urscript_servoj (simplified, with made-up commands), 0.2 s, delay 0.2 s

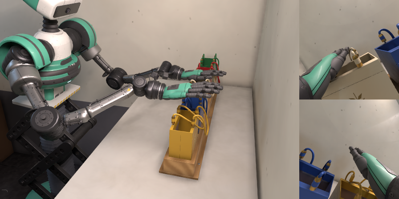R joints 55 35 -44 94 1 -45 60, 711 -153 200, 69 13 -71, 72 -6 69, 29, tips 55 104 74, 27 144 96, 4 153 102, -18 145 97, -40 123 85. L joints 38 14 -20 91 -5 -40 33, 710 143 138, 67 -12 -74, -74 -5 -67, 29, tips 55 -104 74, 27 -143 97, 4 -153 102, -17 -145 97, -40 -123 85. Torso joints 248. Base. Camera 798 -1057 641, -26 87 -42, 96 28 -1
right: servoj([0.9659, 0.6055, -0.7690, 1.6443, 0.0125, -0.7888, 1.0531])
right: rq_move(178)
right: set_thumb([0.055, 0.104, 0.074])
right: set_index([0.027, 0.144, 0.096])
right: set_middle([0.004, 0.153, 0.102])
right: set_ring([-0.018, 0.145, 0.097])
right: set_little([-0.040, 0.123, 0.085])
left: servoj([0.6591, 0.2369, -0.3527, 1.5809, -0.0827, -0.6976, 0.5842])
left: rq_move(178)
left: set_thumb([0.055, -0.104, 0.074])
left: set_index([0.027, -0.143, 0.097])
left: set_middle([0.004, -0.153, 0.102])
left: set_ring([-0.017, -0.145, 0.097])
left: set_little([-0.040, -0.123, 0.085])
set_torso([0.248])
set_base([0.000, 0.000, 0.0000])

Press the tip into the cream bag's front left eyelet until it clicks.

right: servoj([0.9200, 0.7355, -0.7204, 1.6819, 0.1016, -0.7115, 1.0286])
right: rq_move(177)
right: set_thumb([0.055, 0.105, 0.074])
left: servoj([0.6927, 0.2308, -0.3367, 1.6150, -0.0700, -0.7310, 0.5769])
left: rq_move(176)
left: set_index([0.027, -0.144, 0.097])
set_base([0.000, 0.000, -0.0003])
